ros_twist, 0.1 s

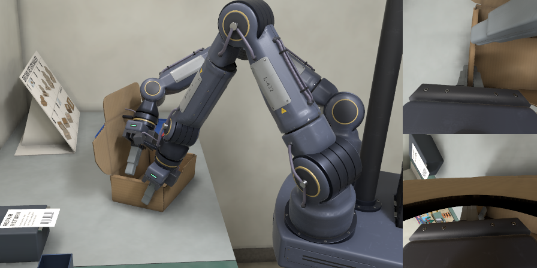R 556 124 99, 0 61 -79, 0 -79 -61, 0. L 501 133 33, 40 0 -91, 0 -100 0, 9. Base. Camera 19 1105 632, 31 -88 -36, -94 -34 4

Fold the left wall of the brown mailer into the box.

right_twist: {linear: {x: 0.000, y: 0.003, z: -0.048}, angular: {x: 0.01, y: 0.04, z: 0.04}}
right_gripper: {position: 0.000}
left_twist: {linear: {x: -0.001, y: -0.010, z: -0.012}, angular: {x: 0.00, y: 0.00, z: 0.00}}
left_gripper: {position: 0.009}
cmd_vel: {linear: {x: 0.000, y: 0.000}, angular: {z: 0.00}}
